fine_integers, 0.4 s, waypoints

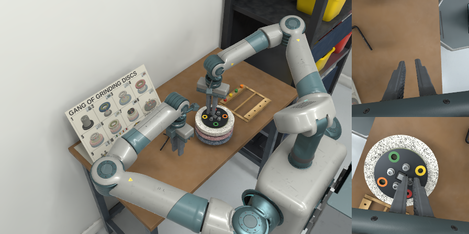R 526 -232 129, 0 0 -100, 96 26 0, 12. L 493 39 147, 0 0 -100, -100 7 0, 22. Base. Camera -75 694 1275, 45 -51 -73, -77 -64 -2
52628,-23216,12898,19046,24970,14,1185,49312,3907,14658,21366,-23014,-7,2179,0,0,0

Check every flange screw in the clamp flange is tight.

52718,-23126,12903,19131,24910,37,2180,49350,3944,14662,21514,-22948,44,2179,16,-7,-5
